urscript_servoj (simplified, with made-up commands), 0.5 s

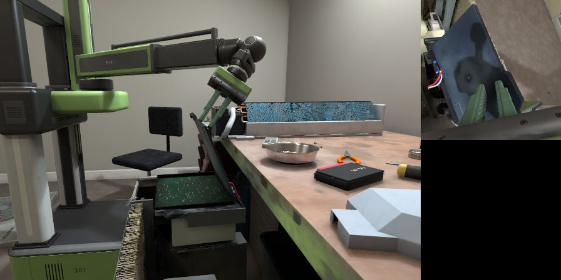R joints 37 225 -37 -105 48, 501 -530 802, -56 -31 -77, -82 10 56, 19. Torso joints 498. Camera 445 -1186 873, 10 98 -18, 100 -10 -1
servoj([0.6477, 0.225, -0.6544, -1.8313, 0.8318])
rq_move(212)
set_torso([0.498])

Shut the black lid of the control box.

servoj([0.8222, 0.157, -0.3103, -1.6487, 0.7365])
set_torso([0.499])
